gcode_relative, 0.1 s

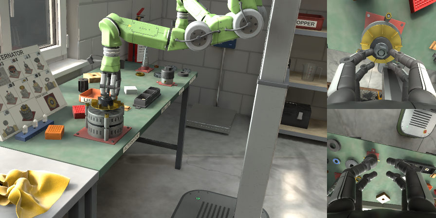R 397 -413 241, 0 0 -100, -24 97 0, 23, tips 18 -19 146, 18 20 147, -18 19 146, -18 -19 147. L 457 300 165, 0 0 -100, 22 -98 0, 34, tips 18 25 147, 18 -25 146, -18 -25 147, -18 25 147. Base. Camera -118 1477 614, 27 -89 -36, -94 -32 8

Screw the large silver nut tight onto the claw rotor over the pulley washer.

T1 G91 G1 X0.0 Y0.0 Z0.0 A0.0 B0.0 C0.0 S23.3
T2 G91 G1 X-0.4 Y-0.9 Z-0.2 A0.0 B0.1 C3.7 S34.0
